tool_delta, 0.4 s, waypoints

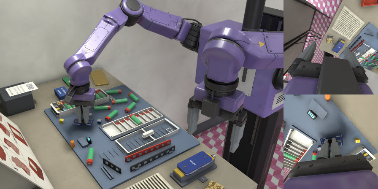R -213 656 935, 0 100 0, -100 0 8, 11. L 164 438 558, 0 100 0, -80 0 60, 94. Base. Camera 1505, 0 51 86, 100 0 0

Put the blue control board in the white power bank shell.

R503469496501499426489 L500500500 B500500500
